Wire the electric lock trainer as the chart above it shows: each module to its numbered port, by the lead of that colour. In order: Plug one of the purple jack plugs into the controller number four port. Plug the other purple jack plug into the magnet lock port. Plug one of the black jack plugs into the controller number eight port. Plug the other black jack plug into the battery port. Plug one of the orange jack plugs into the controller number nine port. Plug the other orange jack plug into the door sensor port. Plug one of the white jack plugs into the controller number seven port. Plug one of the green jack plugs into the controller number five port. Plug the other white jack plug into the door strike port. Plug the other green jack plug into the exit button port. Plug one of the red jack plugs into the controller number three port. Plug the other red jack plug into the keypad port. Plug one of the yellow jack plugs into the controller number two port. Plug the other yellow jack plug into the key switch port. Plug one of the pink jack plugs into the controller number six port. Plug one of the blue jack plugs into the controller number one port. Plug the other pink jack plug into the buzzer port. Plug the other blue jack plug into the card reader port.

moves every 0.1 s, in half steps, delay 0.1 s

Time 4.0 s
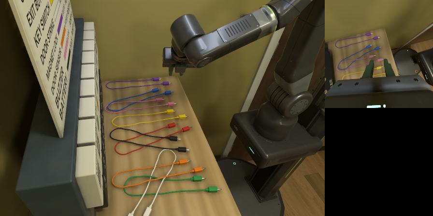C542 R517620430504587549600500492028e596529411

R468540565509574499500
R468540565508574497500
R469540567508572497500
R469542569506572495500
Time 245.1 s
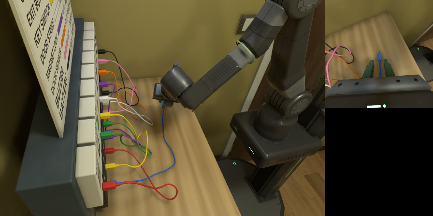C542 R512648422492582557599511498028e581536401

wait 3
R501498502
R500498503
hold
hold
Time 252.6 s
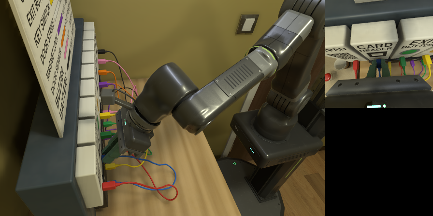C542 R474613330443581487477500597013e583541382

R490500500
R494500502
R496500501
hold
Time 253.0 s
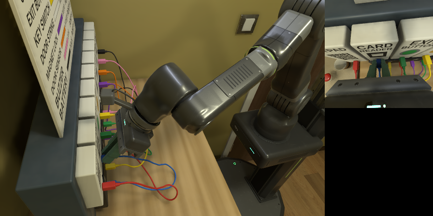C542 R474613330443581486477500597013e584541382

hold
R500500503500500500500
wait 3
R501498502
hold
hold
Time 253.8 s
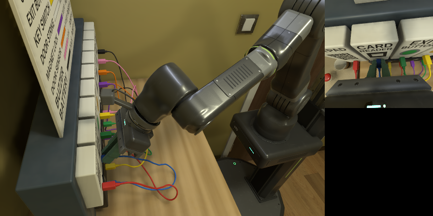C542 R474613330443581487477500597013e584540382

hold
hold
hold
hold
hold
R502498503500500500515
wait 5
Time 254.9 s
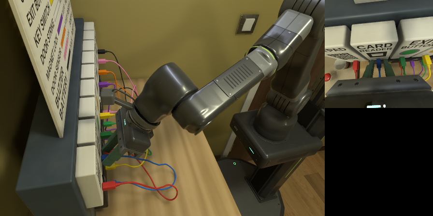C542 R474613330443581487477500597028e584540383

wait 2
R502494503
R506488505498500501500
R521476512500500500500
R539462524500500497500
R564446540501500492500
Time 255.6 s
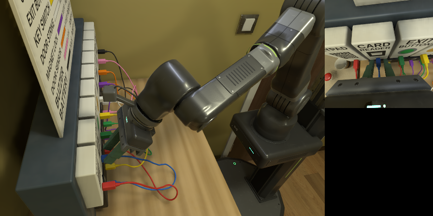C542 R477610331443581487477500597028e588537386

R584440558502500489500
R592436567503500488500
R595438570504500485500
R594442568504500485500
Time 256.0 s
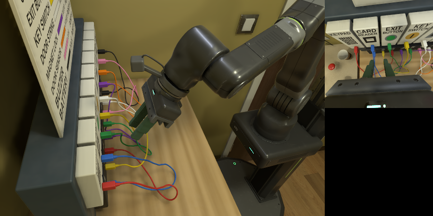C542 R495597343450585488477500597028e603529399

R590446566504500485500
R575456557503500488500
R553468543503500490500
R533482525501500492500
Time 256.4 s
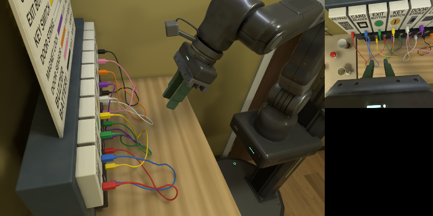C542 R510588355457590489477501597028e614525408

R518490514
hold
R502498503502500499500
hold
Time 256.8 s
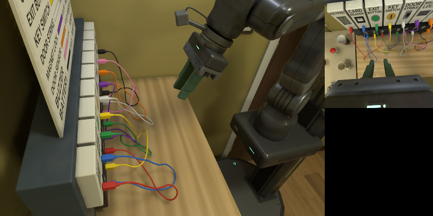C542 R515585358460591490477501597028e617525411

hold
hold
hold
hold
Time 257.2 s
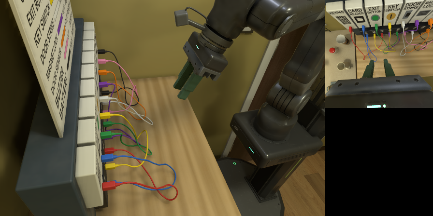C542 R515585358460591490477500597028e617525411

hold
hold
hold
hold
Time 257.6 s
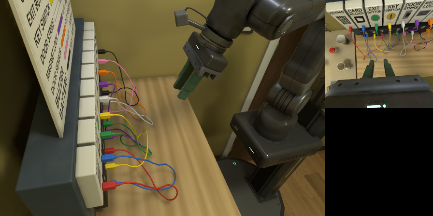C542 R515585358460591490477500597028e617525411

hold
